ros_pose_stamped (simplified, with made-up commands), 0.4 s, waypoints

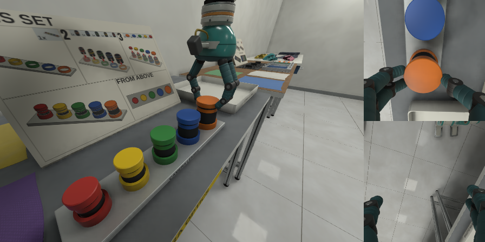R 412 -295 255, 1 0 -100, 0 100 0, 126, tips 0 -75 146, 12 74 147, -12 74 147. L 495 70 92, 1 0 -100, 37 93 0, 51, tips 0 33 145, 12 -36 146, -12 -34 146. Base. Head 20 32. Camera 189 31 209, 80 29 -53, 34 -94 0
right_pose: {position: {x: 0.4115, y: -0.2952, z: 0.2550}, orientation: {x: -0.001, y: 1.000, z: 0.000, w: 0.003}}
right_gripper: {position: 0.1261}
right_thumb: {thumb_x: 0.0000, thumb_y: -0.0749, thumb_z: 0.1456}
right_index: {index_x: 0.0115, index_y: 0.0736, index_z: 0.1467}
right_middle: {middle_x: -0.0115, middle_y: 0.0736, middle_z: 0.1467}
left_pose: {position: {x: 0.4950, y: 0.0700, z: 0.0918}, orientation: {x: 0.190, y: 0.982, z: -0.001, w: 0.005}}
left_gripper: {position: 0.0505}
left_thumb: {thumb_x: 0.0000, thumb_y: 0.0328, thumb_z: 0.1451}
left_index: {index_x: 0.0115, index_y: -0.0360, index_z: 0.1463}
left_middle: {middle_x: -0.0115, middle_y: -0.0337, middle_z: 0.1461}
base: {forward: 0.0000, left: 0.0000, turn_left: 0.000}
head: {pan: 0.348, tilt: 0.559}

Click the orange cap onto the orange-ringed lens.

right_pose: {position: {x: 0.4119, y: -0.2951, z: 0.2549}, orientation: {x: -0.001, y: 1.000, z: 0.000, w: 0.003}}
left_pose: {position: {x: 0.4950, y: 0.0698, z: 0.0836}, orientation: {x: 0.191, y: 0.982, z: 0.000, w: 0.004}}
left_gripper: {position: 0.0359}
left_thumb: {thumb_x: 0.0000, thumb_y: 0.0102, thumb_z: 0.1391}
left_index: {index_x: 0.0115, index_y: -0.0182, index_z: 0.1433}
left_middle: {middle_x: -0.0115, middle_y: -0.0162, middle_z: 0.1423}
base: {forward: -0.0002, left: 0.0001, turn_left: 0.000}
head: {pan: 0.346, tilt: 0.558}
